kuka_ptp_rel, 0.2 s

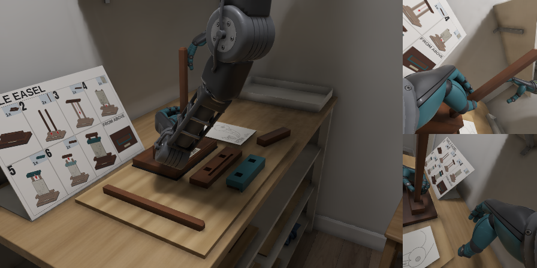R joints 48 60 -102 117 5 -36 64, 362 -169 235, 0 0 -100, 82 57 0, 72, tips 15 3 125, 21 91 126, 4 91 125, -12 91 122. L joints -6 7 -17 43 -40 68 113, 311 60 148, -2 -100 1, -100 2 -7, 13, tips 15 -29 124, 20 -57 126, 4 -57 124, -13 -55 121. Torso joints 759. Base. Camera -228 899 531, 44 -79 -42, -87 -49 1

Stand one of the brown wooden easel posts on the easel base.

R: GRIP(72.2)
L: PTP_REL {A1 0.78, A2 -0.32, A3 0.00, A4 -1.62, A5 0.07, A6 0.61, A7 -0.53}
L: GRIP(0.0)
L: SET_thumb({thumb_x -0.5, thumb_y 2.5, thumb_z 1.0})
L: SET_index({index_x 0.1, index_y -1.5, index_z 0.7})
